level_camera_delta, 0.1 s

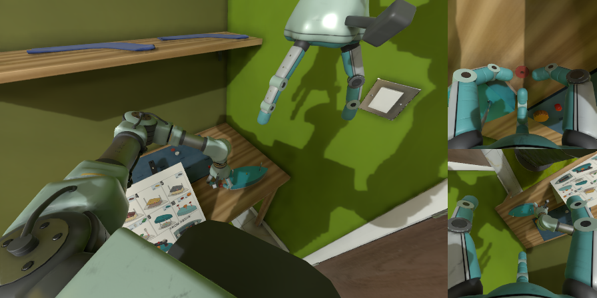R 131 128 252, 0 100 0, -91 0 42, 142, tips 0 -82 147, 71 41 147, -71 41 147. L -16 640 412, 0 100 0, -95 0 -30, 34, tips 0 25 133, 22 -12 133, -21 -12 133. Base. Camera 665, 0 70 72, 100 0 0

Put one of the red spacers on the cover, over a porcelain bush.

R500500500 L500524500500500500501t500501500i500500500m500500500 B500500500
